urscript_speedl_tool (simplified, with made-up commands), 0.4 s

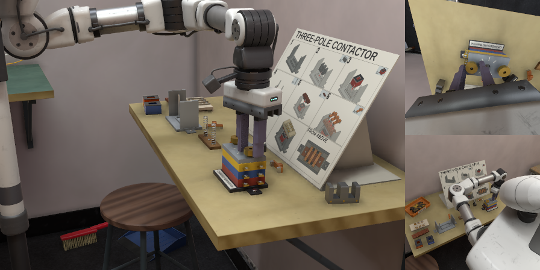R 91 342 926, 0 100 -1, -62 1 79, 32. Base. Camera 424, 0 32 95, 100 0 0

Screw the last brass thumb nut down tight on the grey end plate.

speedl(in_tool([0.000, 0.000, 0.000, 0.00, 0.00, -0.06]), a=5)
rq_move(224)
set_base([0.000, 0.000, 0.000])
